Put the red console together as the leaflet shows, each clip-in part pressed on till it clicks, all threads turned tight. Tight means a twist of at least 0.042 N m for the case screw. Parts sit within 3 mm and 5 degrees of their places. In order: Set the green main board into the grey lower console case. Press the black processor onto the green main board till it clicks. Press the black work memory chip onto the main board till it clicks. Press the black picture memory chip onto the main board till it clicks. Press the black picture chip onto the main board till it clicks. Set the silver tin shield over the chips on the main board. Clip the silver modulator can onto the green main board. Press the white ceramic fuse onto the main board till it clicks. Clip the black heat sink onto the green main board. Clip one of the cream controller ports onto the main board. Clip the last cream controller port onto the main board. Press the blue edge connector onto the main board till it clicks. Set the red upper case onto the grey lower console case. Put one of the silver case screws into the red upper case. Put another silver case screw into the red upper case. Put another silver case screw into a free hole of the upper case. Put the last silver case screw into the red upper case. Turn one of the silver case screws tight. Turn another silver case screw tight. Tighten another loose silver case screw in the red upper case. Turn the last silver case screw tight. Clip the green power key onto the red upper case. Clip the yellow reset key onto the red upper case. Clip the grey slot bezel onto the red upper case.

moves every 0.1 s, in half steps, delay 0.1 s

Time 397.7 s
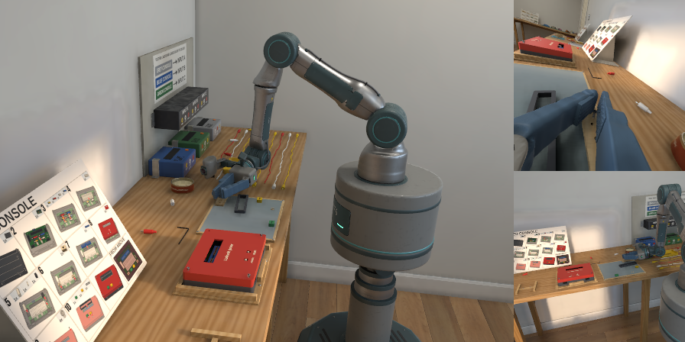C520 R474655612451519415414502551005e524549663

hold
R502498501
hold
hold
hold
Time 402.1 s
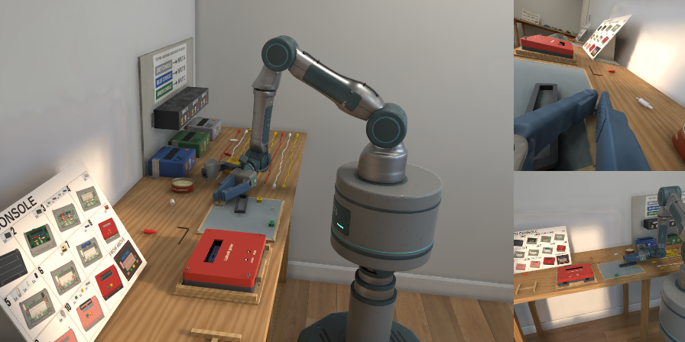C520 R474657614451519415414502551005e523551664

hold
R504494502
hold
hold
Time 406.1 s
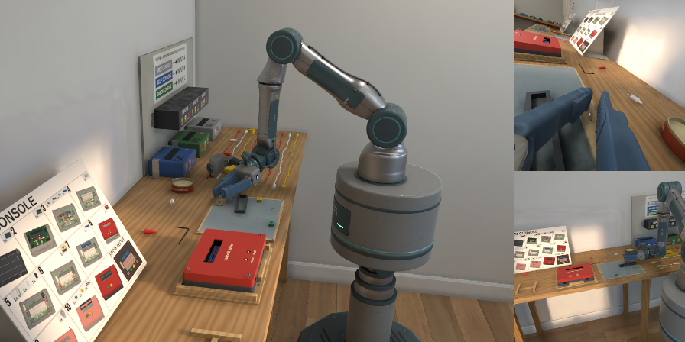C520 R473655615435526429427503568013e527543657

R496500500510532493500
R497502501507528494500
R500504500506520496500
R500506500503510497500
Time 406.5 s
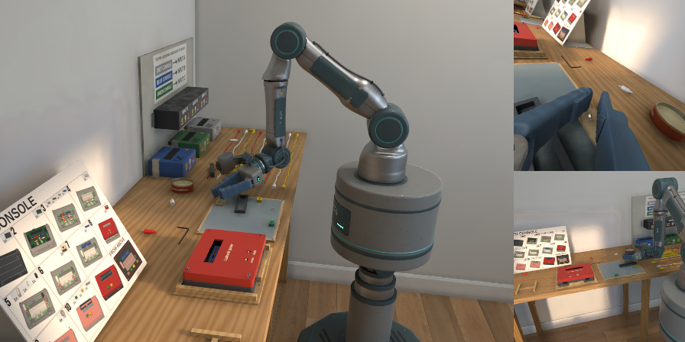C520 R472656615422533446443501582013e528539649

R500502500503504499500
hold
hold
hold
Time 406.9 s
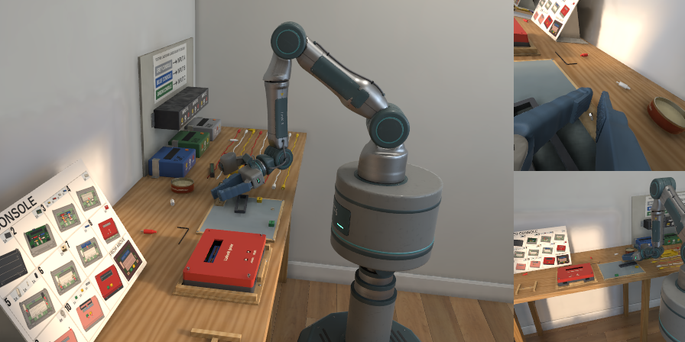C520 R471656615421534449446500584013e528539648

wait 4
R500500500
R500504500
R500504500
R502504501
R502502501
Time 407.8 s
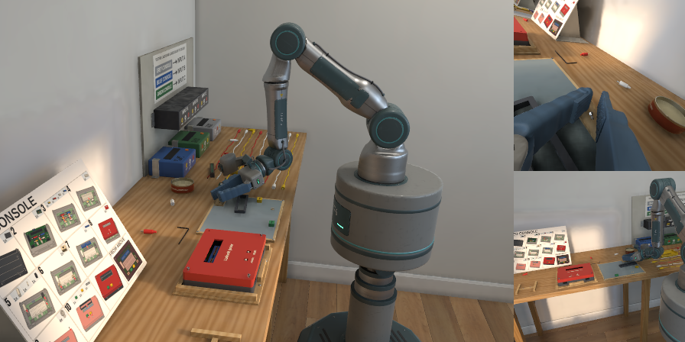C520 R471657615421534449446500584013e527540648

hold
R499498502
hold
R501498503
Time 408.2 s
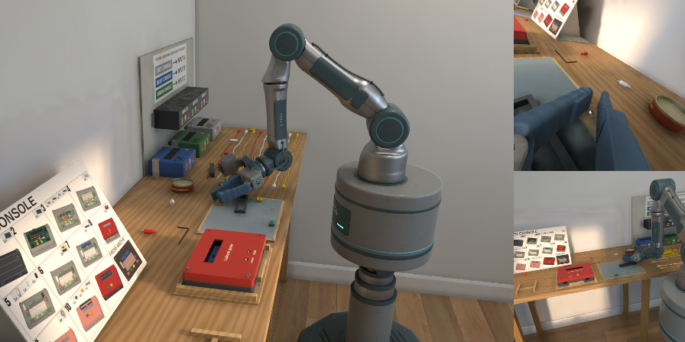C520 R471658616421534449446500584013e527541649

R501498503
R499498502
R499498502
hold
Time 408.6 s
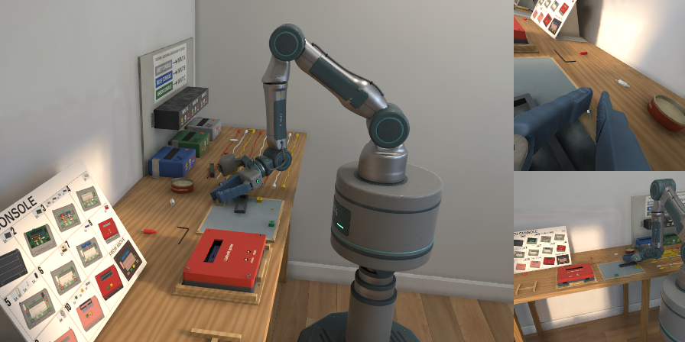C520 R470658616421534449446500584013e527541649

hold
hold
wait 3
R500498500
R499498502
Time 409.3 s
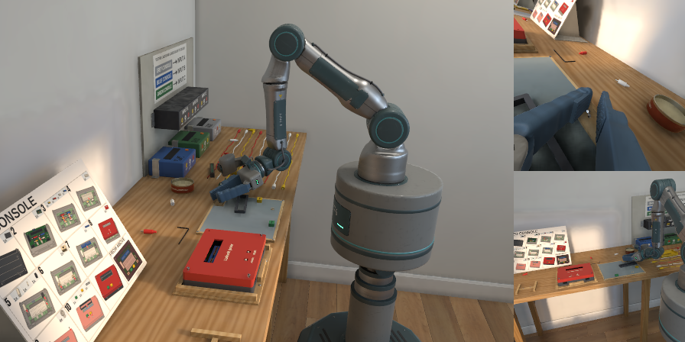C520 R470658617421534449446500584013e526541649

R499498502
R499498502
R499498502
hold
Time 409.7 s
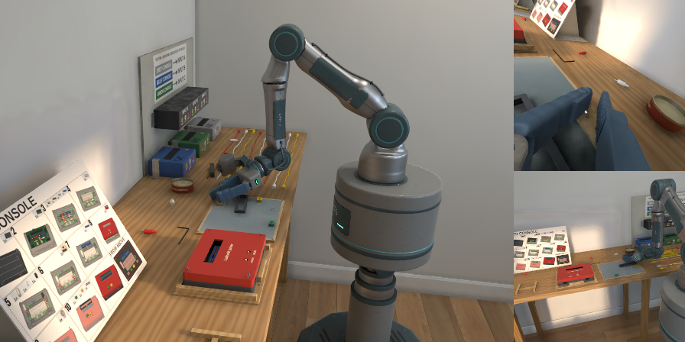C520 R470658617421534449446500584013e526541649

hold
hold
hold
hold
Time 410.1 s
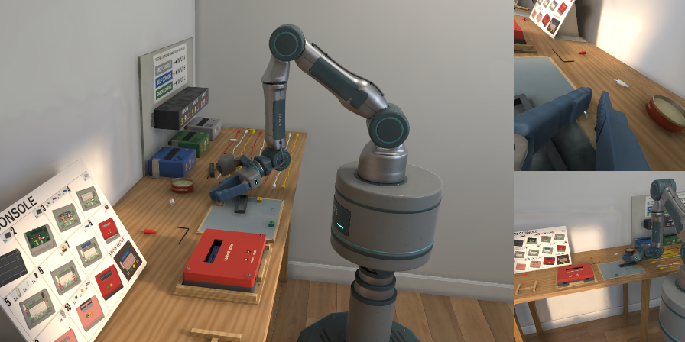C520 R470658617421534449446500584013e526541649

R503498499
hold
R505498498500500500500
hold
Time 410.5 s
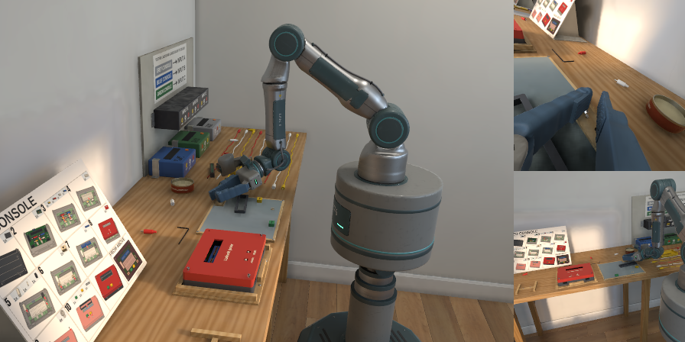C520 R470658617421534449446500584013e526541649

R505496498
hold
R503496497
R503498497
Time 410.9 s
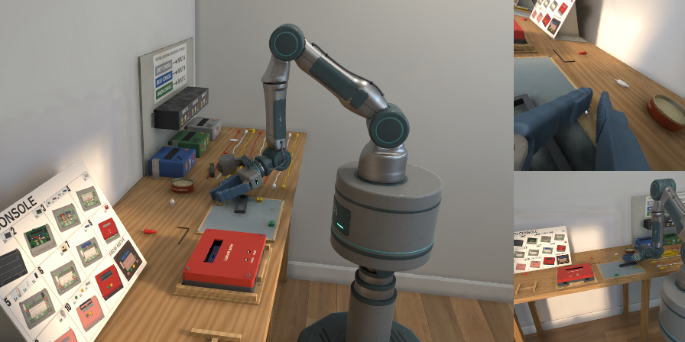C520 R470658617421534449446500584013e527541649

R503498497
R505498498
hold
hold
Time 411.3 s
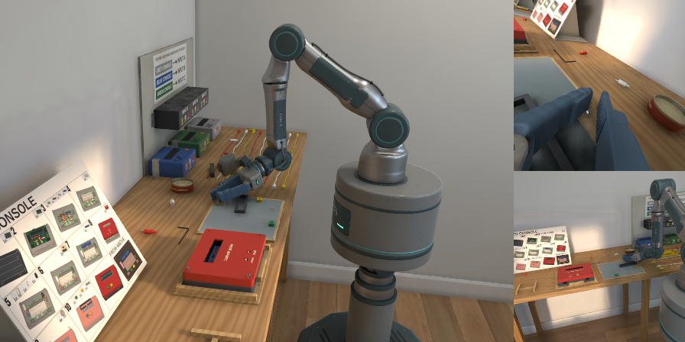C520 R471658616421534449446500584013e527541649

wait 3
R503496497
R503494497
R503492497
R501490498
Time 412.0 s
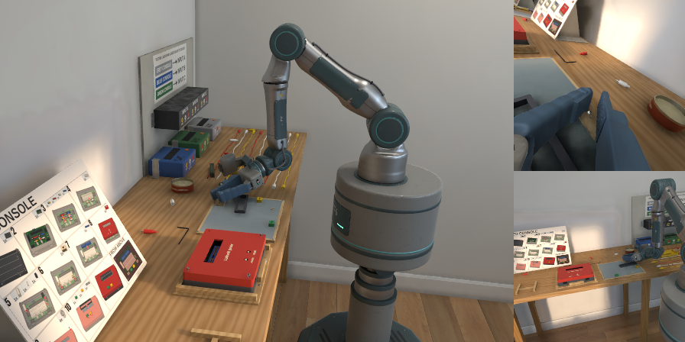C520 R471657616421534449446500584013e527540649

R501488498
R503486499
R503480499
R503476499
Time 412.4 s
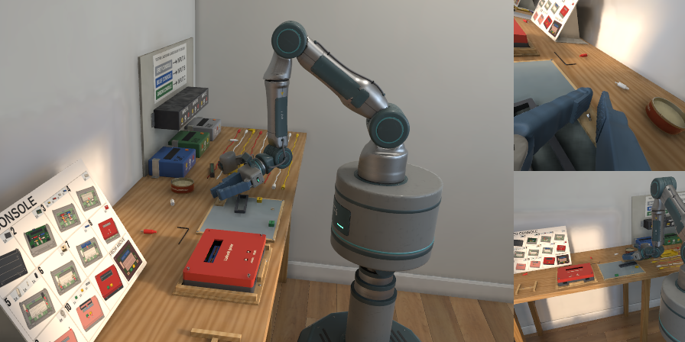C520 R471655616421534449446500584013e529538648

R503478497503492503500
R504484495506482505500
R504488495510474507500
R506490496514468509500
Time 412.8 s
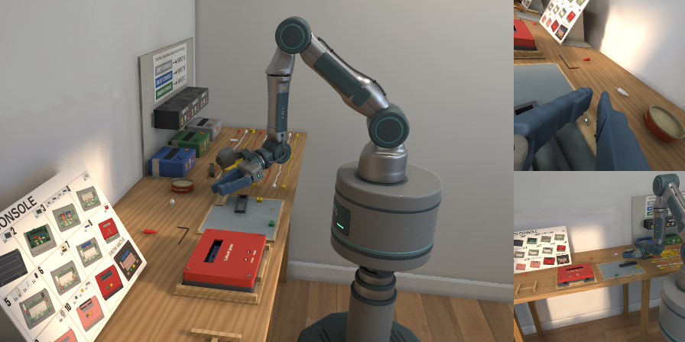C520 R471651615426534442437495578013e531535651

R508492497515466509500
R507494494515466511504
R507494494515466511500
R507496494515466511500
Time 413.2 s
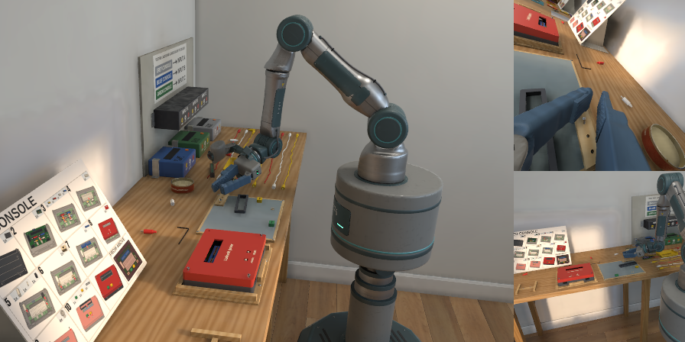C520 R472651614439536429421482559014e533534656

R508496497514466513500
R508496497514466513500
R508496497514466513500
R507496494516466514500
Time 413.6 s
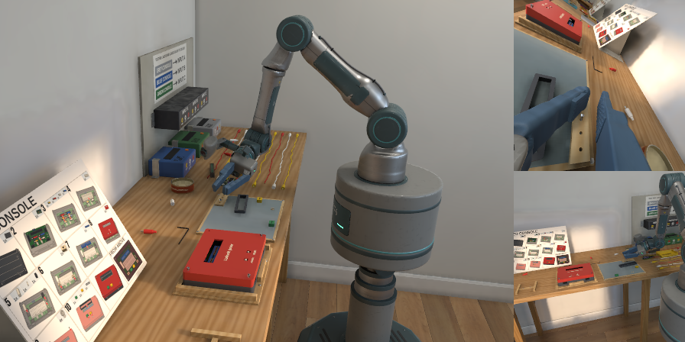C520 R474650614455539420412469535017e533535658

R507498494516466514500
R508498497516466514500
R508500497513466515500
R508498497513468515500
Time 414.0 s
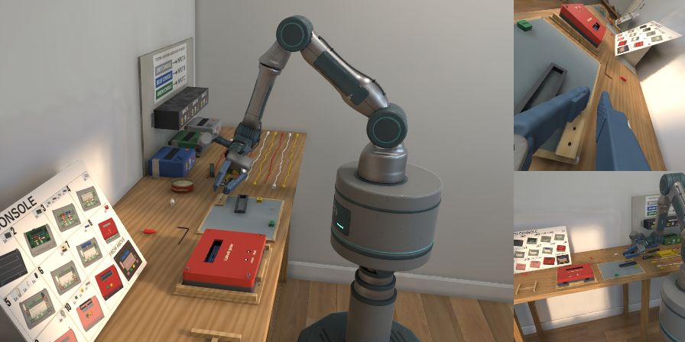C520 R475650613471544415410457508017e533535659

R508498497515468516500
R507498499515468516500
R507500499514466517500
R507500499514466517500
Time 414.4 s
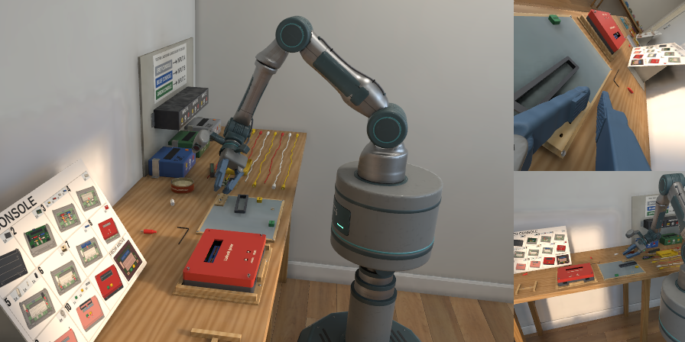C520 R476651613486550415417447482017e532536657

R507498499512468517500
R505498498512468517500
R505500498514468517500
R507500499514468517500
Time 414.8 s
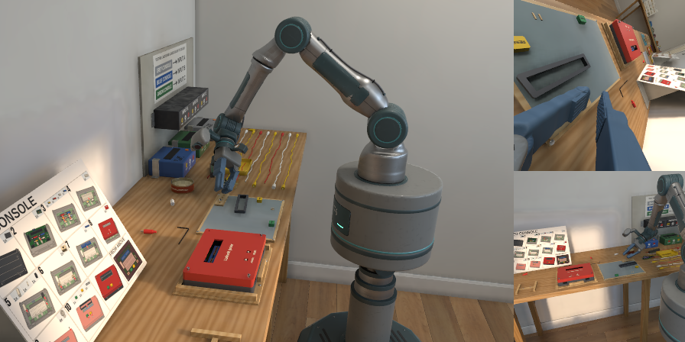C520 R477651613499557418432440459017e532536655

R507498499512468517500
R507500499512468517500
R507500499512468517500
R506500501514468517500
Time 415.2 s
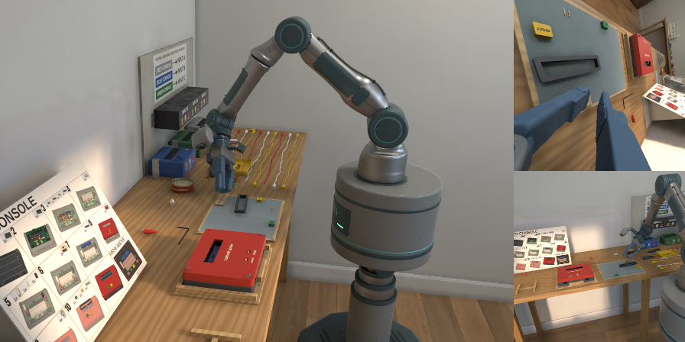C520 R478652613510565425452437439017e531535652

R506500501514466517500
R504500500512466517500
R504500500511468518500
R504500500511468518500
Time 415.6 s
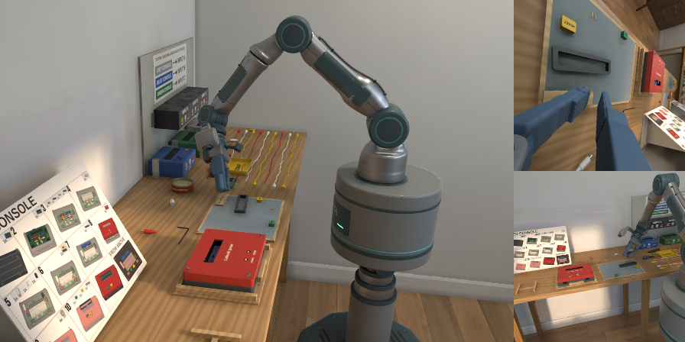C520 R479652614518573434477438425017e532534648

R506500501512468517500
R504500502512468517500
R504500502511466518500
R504500502511466518500
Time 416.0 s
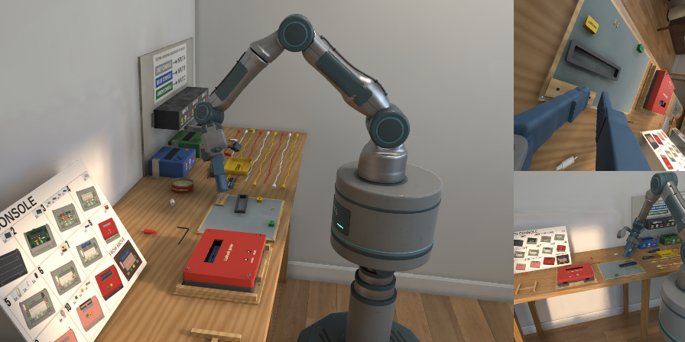C520 R479653614522581445504443418017e533533645

R504500502512468517500
R504500502512468517500
R504500502512466517500
R504500502512466517500
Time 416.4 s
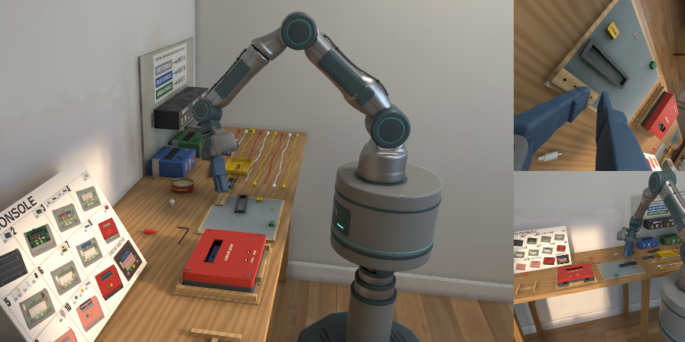C520 R480653615523588458531452418017e534531640

R504500502512468517500
R504500502512468517500
R504502502512466517500
R502500501512466517500
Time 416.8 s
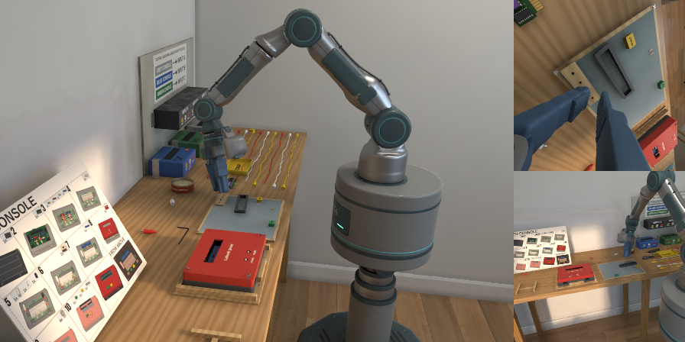C520 R480654615521593471556464425017e537528636

R502500501512468517500
R504500502512468517500
R504502502512466517500
R501502503512466517500
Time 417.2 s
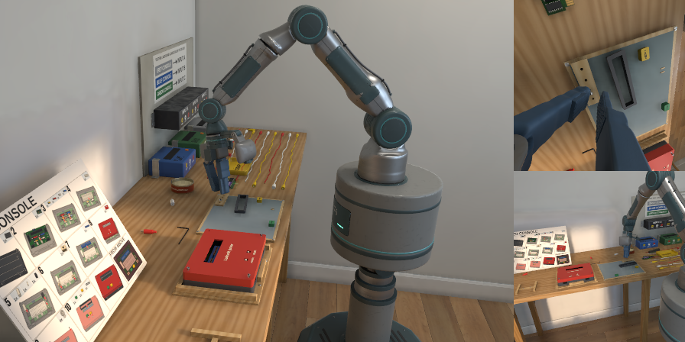C520 R480655616514598483576479439017e540525633

R501502503513466515500
R501502503513466515500
R502502501513468515500
R500504500511470514500
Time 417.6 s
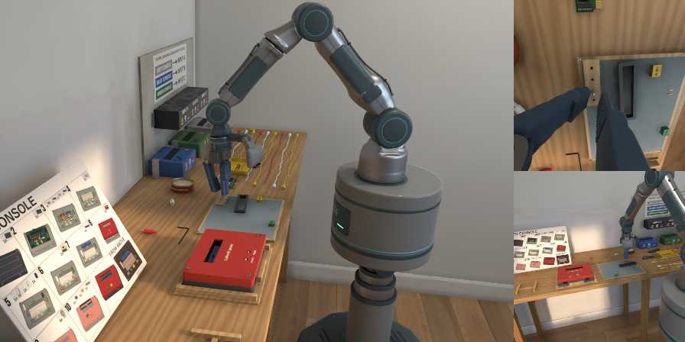C520 R480656616506600495591493458017e543523629

R500508500510476511500
R502510501507484508500
R502506501503492503500
hold
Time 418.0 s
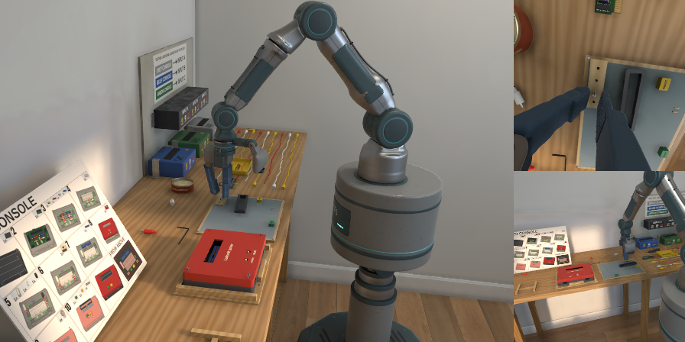C520 R480658616500600500595500470017e544523627

hold
hold
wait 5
R500504500500506500500
R498512499500512500500
